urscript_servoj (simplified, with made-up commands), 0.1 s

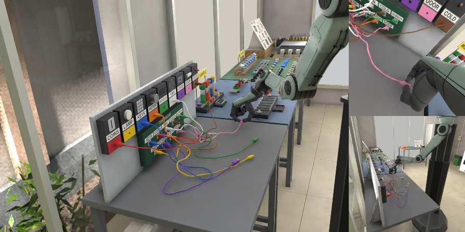R joints 103 30 57 36 -74 -62, 68 -615 880, 8 8 -99, 71 -71 0, 0, tips 23 41 129, 25 66 131, 8 54 75, -13 52 67. Torso joints 778. Base. Camera 825 768 1550, -26 -89 -36, -95 31 -8
servoj([1.8002, 0.5299, 0.9889, 0.6222, -1.2902, -1.0849])
rq_move(255)
set_thumb([0.023, 0.041, 0.129])
set_index([0.025, 0.066, 0.131])
set_middle([0.008, 0.054, 0.075])
set_ring([-0.013, 0.052, 0.067])
set_torso([0.778])
set_base([0.000, 0.000, 0.0000])

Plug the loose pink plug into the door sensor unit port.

servoj([1.7878, 0.5386, 0.9568, 0.6599, -1.3934, -1.1816])
set_thumb([0.025, 0.062, 0.117])
set_index([0.029, 0.045, 0.117])
set_base([0.000, 0.000, 0.0002])
